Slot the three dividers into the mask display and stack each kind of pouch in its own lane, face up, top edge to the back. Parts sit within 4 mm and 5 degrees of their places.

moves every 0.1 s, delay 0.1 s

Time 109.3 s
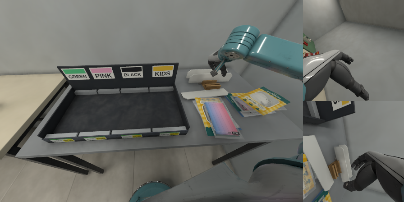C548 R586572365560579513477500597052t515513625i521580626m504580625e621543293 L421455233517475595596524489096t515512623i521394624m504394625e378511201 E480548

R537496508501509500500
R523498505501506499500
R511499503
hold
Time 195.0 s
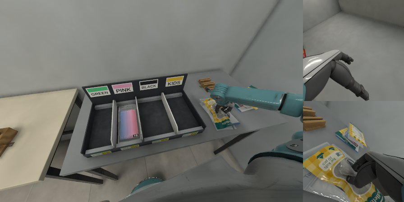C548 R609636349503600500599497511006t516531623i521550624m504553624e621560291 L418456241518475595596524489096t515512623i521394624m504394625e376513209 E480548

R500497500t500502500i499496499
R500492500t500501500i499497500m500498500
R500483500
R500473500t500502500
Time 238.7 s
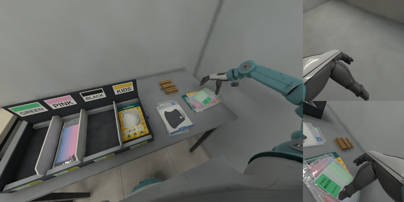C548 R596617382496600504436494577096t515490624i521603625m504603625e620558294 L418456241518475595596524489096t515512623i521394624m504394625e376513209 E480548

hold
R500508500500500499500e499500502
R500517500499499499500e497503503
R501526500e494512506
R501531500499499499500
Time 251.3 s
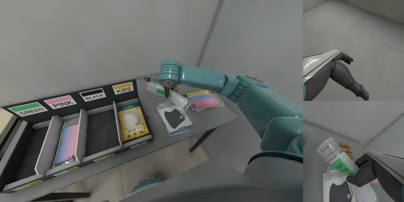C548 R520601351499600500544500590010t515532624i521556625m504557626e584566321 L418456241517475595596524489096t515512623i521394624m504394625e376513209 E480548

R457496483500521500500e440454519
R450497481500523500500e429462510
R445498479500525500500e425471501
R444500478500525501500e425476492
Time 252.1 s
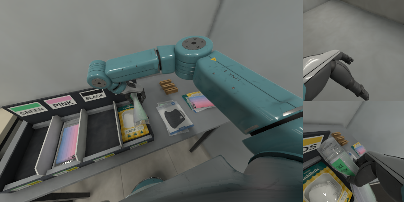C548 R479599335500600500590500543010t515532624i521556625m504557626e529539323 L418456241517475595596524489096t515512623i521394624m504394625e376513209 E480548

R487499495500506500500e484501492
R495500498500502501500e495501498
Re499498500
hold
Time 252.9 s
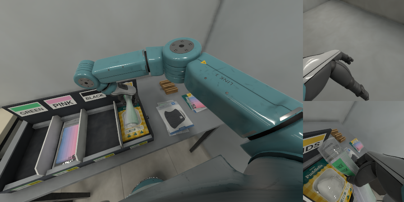C548 R474599332499600500593501536010t515532624i521556625m504557626e520539319 L418456241518476595596524489096t515512623i521394624m504394625e376513209 E480548

B500518500
B500527500
B501535500
R499500500 B501542500
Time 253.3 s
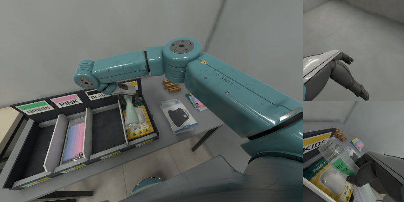C548 R474599332499600500593501536010t515532624i521556625m504557626e520539319 L418456241517475595596524489096t515512623i521394624m504394625e376513209 E480548

B501548500
B501553499
B501558499
B500563500
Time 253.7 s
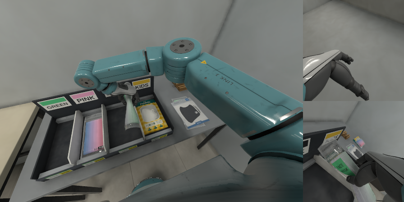C548 R474599332499600500593501536010t515532624i521556625m504557626e523539320 L418456241517475595596524489096t515512623i521394624m504394625e379513210 E480548

B500566500
B501567500
B501567500
B501567499
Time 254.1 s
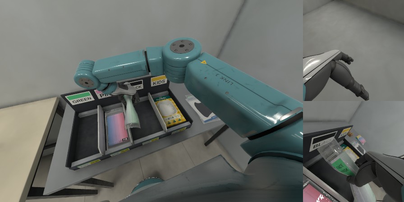C548 R474599332499600500593501536010t515532624i521556625m504557626e520539319 L418456241517475595596524489096t515512623i521394624m504394625e376513209 E480548

B501565499
B501562500
B501559500
B501554500
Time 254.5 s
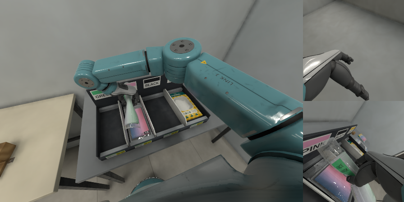C547 R474599333499600500593501536010t515532624i521556625m504557626e524539320 L418456241518475595596524489096t515512623i521394624m504394625e379513210 E480548

B500548500
B500541500
B501534500
B501526500
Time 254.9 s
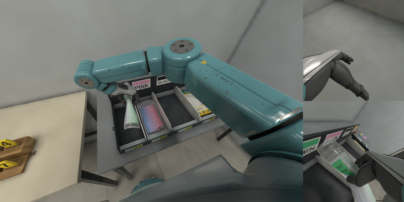C547 R474599333499600500593501536010t515532624i521556625m504557626e520539319 L418456241518475595596524488096t515512623i521394624m504394625e376513210 E480548

B500517500
B500509500
hold
hold
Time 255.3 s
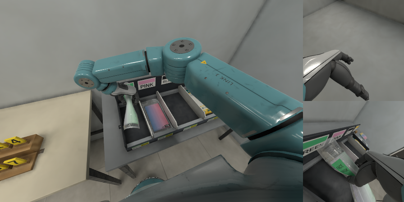C547 R474599333499600500593501536010t515532624i521556625m504557626e520539319 L418456241518475595596524488096t515512623i521394624m504394625e376513209 E480548

hold
hold
hold
R499507499
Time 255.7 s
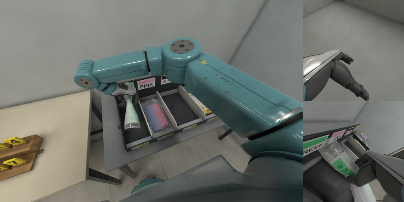C548 R474599332499600500593501536010t515532624i521556625m504557626e520539319 L418456241518475595596524489096t515512623i521394624m504394625e376513209 E480548

R498516499
R497528498e495523498
R497537498500500499500e494531496
R498539499e495534495
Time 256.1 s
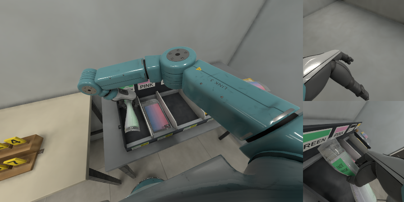C548 R473611332500600500593500536010t515532624i521556625m504557626e518548318 L418456241518475595596524489096t515512623i521394624m504394625e376513209 E480548

R499537500e498531495
R500533500e499527495
R500529500e500523495
R500524500e499518495
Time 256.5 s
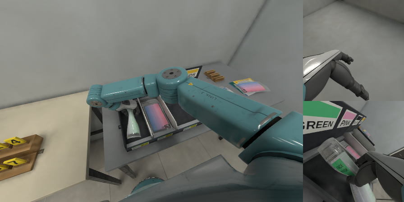C548 R473624332500600499593500536010t515532624i521556625m504557626e517557316 L418456241518475595596524489096t515512623i521394624m504394625e376513209 E480548

R500519500e500516495
R500513500e500513496
R500508500e501509497
R500504500
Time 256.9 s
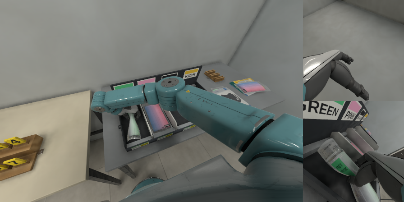C548 R473631332500600500593500536010t515532624i521556625m504557626e517565314 L418456241518475595596524489096t515512623i521394624m504394625e376513209 E480548

hold
Ri500499500
hold
hold
hold
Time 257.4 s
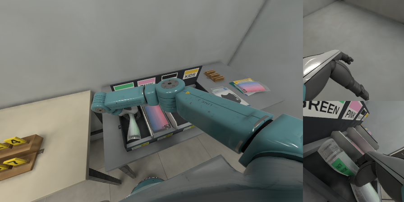C548 R473632332500600500593500536010t515532624i521556626m504557626e517566314 L418456241518475595596524489096t515512623i521394624m504394625e376513209 E480548

hold
R501499500
hold
hold
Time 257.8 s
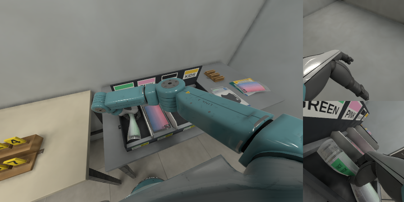C548 R473632332500600500593500536010t515532624i521556625m504557626e517566314 L418456241518475595596524489096t515512623i521394624m504394625e376513209 E480548

hold
hold
Rt500494501i500508501m500507501
Rt500483501i500520501m500518501
Rt500476500i500530500m500528500
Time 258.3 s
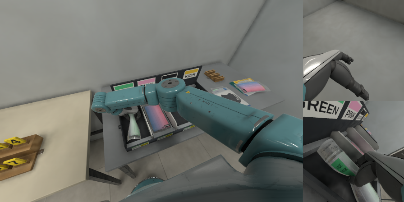C548 R473632332500600500593500536013t515530624i521557626m504558626e517566314 L418456241518475595596524489096t515512623i521394624m504394625e376513209 E480548

Rt500479499i500525499m500520499
Rt500484498m500514498
Rt500492499i500504499m500506499
Rt500499500
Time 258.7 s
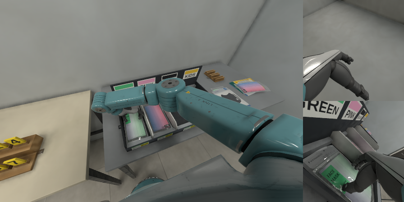C548 R473632332500600500593500536066t515505624i521588626m504585626e517566314 L418456241518475595596524489096t515512623i521394624m504394625e376513209 E480548

Rt500503501
hold
hold
hold
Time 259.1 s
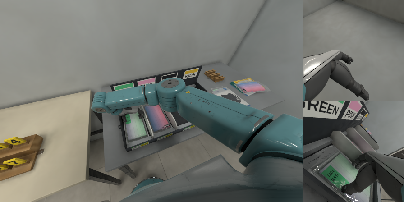C548 R473632332500600500593500536068t515505625i521588625m504588625e517566314 L418456241518475595596524489096t515512623i521394624m504394625e376513209 E480548

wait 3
R500497500
R500492500
R500482500
R500473501
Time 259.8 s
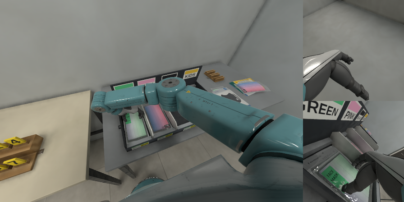C548 R473630332500600500593500536068t515505625i521588625m504588625e518565314 L418456241518475595596524489096t515512623i521394624m504394625e376513209 E480548

R500464501e502472509
R500460500e500462508
R500466500e500467505
R500477500e499478502
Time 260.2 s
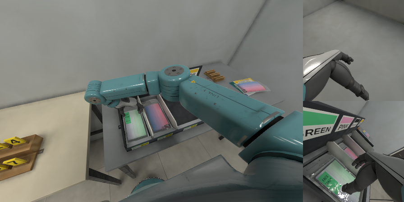C548 R473615332500600500593500536068t515505625i521588625m504588625e519554318 L418456241518475595596524489096t515512623i521394624m504394625e376513209 E480548

R500489500
R500496500
hold
hold
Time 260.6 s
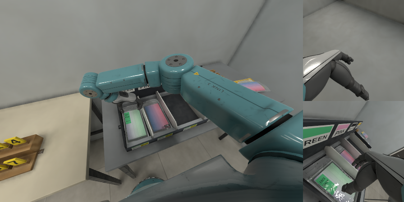C548 R473609332500600500593500536068t515505625i521588625m504588625e519548318 L418456241518475595596524489096t515512623i521394624m504394625e376513209 E480548

hold
B500496500
B500488500
B500477500
